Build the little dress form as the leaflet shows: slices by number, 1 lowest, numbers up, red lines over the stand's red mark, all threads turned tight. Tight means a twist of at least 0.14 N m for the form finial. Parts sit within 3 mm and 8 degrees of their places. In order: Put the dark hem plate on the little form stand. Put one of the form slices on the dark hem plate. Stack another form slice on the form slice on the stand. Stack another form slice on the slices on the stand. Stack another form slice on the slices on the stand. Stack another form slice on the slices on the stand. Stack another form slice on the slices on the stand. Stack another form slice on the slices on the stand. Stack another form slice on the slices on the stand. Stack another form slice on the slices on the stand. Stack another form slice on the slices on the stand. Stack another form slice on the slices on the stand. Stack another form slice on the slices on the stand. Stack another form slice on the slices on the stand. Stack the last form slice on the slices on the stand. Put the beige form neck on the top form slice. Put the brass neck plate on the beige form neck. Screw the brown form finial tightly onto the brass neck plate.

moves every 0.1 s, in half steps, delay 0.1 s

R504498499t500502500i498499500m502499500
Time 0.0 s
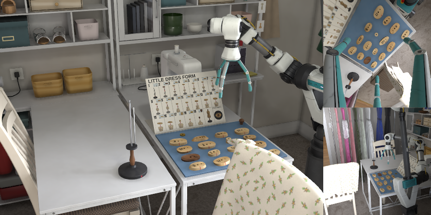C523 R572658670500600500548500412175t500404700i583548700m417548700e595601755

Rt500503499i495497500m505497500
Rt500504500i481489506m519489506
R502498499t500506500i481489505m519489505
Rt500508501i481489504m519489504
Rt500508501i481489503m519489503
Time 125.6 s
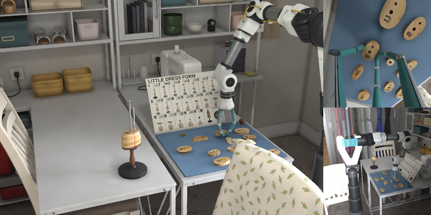C523 R572726693500600500534500406028t500449699i504502700m495502700e611574713

R425386429500488500500e519488504
R405386416500488500500e500504500
R397388412502488499500
R395388408502488499500
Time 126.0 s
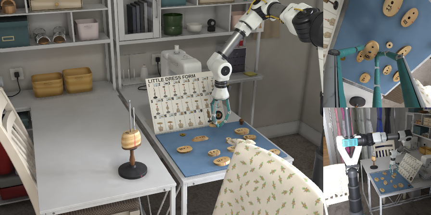C523 R564710686499600500538500408027t500449699i504502700m495502700e616570714

R395388408502488499500
R397388407500490500500
R397388407500490500500
R395388408500490500500
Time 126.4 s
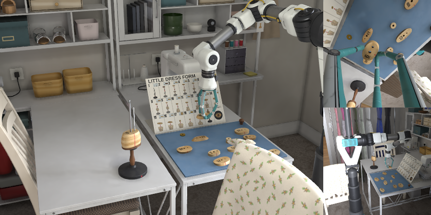C523 R547693672500600500544500410027t500449699i504502700m495502700e610573713

R397388407500488500500
R395386408500488500500
R397386407500488500500
R397386407500488500500
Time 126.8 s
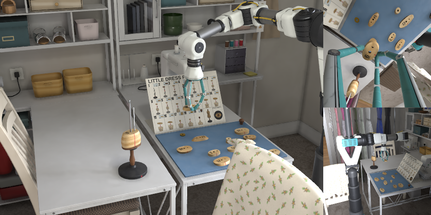C523 R528673656500600500550500413027t500449699i504502700m495502700e597578708

R397390407500488500500e393506431
R393396405500488500500
R391402402501488502500
R386414398501488502500
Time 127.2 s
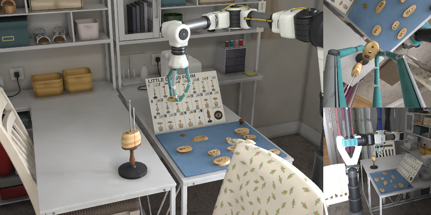C523 R510656641501600500556499417027t500449699i504502700m495502700e579580697

R380428392501488502500
R376446390501488502500
R374462386501488502500
R380476392501488502500
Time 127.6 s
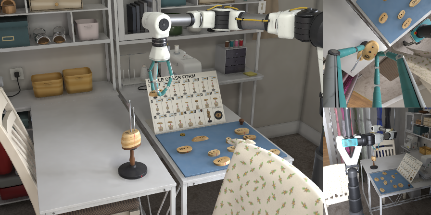C523 R494645627501600500560499420027t500449699i504502700m495502700e561578679

R390488400501490502500
R414494422501492504500
R440498444
R466498470501498504500
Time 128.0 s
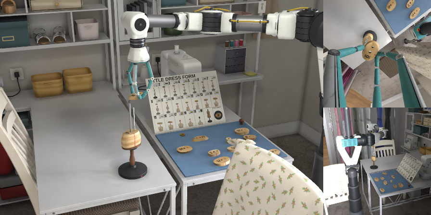C523 R472642608502600500566499425027t500449699i504502700m495502700e548577654

hold
hold
hold
hold
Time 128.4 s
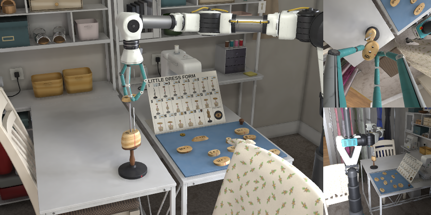C523 R467642604500600500567500425027t500449699i504502700m495502700e546576648

hold
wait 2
R507498500
hold
hold
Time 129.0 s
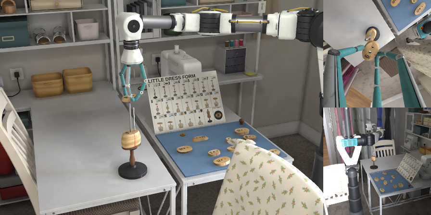C523 R467642605500600500566500425027t500449699i504502700m495502700e546576648

R504496499
hold
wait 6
R502498513500498500500i489494495
R498502530499498498500m512494495
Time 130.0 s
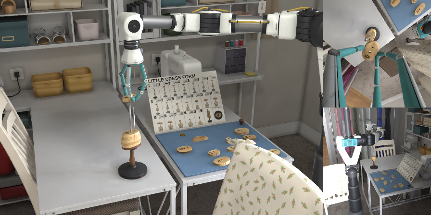C523 R468642605500600500567500425027t500449699i504502700m495502700e546576649

R494506547498498497500
R493510552498498497500
R495514539
R500516522i488494495
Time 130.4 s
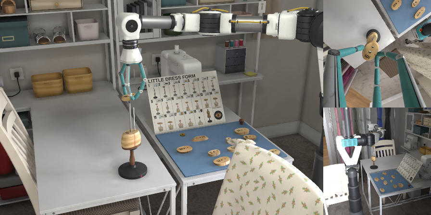C523 R466643612502600499567498426027t500449699i504502700m495502700e546577650

R503516508
R504516499
R504516499
R503516498
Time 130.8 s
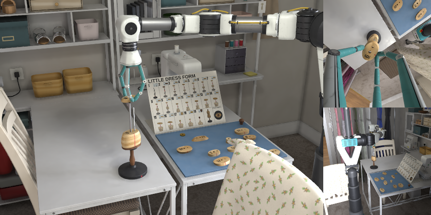C523 R466646614502600499568498426027t500449699i504502700m495502700e547578651

R503516498
R503514498
hold
hold
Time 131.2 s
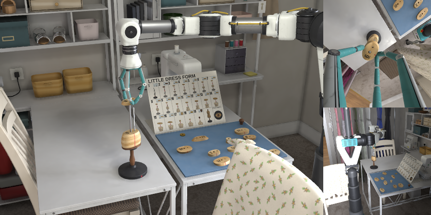C523 R466649614502600499568498426027t500449699i504502700m495502700e547579651

R506500498
hold
hold
hold
